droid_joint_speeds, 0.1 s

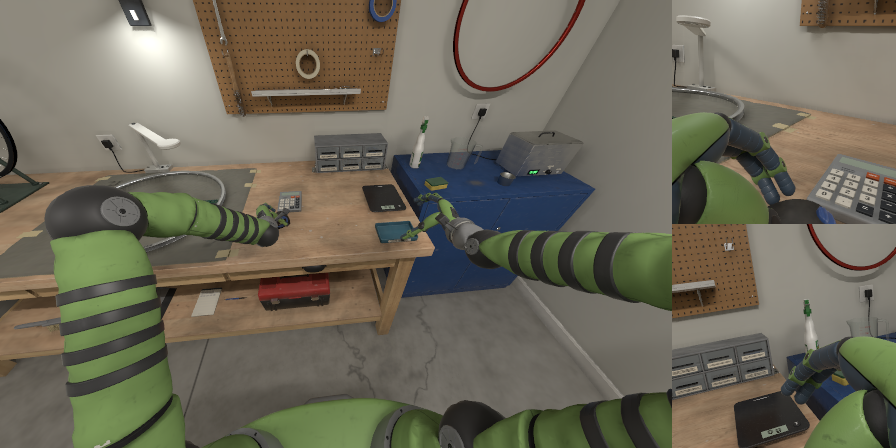R joints 7 -12 -2 142 -8 -23 29, 546 -290 1082, 61 43 -67, 76 -54 35, 118, tips 15 -28 141, 23 110 144, 6 110 144. L joints -4 39 7 109 40 -48 -4, 784 150 926, 63 -27 -73, -66 -67 -32, 67, tips 15 0 145, 23 -82 144, 6 -82 144. Torso joints 394. Camera 56 -9 1515, 75 -8 -66, -10 -99 0

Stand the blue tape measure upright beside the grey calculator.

[0.00, 0.00, 0.00, 0.00, 0.00, 0.00, 0.00, 0.00, 0.000, 0.000, 0.000, 0.000, 0.000, 0.000, 0.000, 0.000, 0.000, -0.02, 0.00, 0.00, -0.01, 0.02, 0.00, -0.02, 0.44, 0.000, 0.000, 0.000, 0.000, 0.000, 0.000, 0.000, 0.000, 0.000, 0.000]
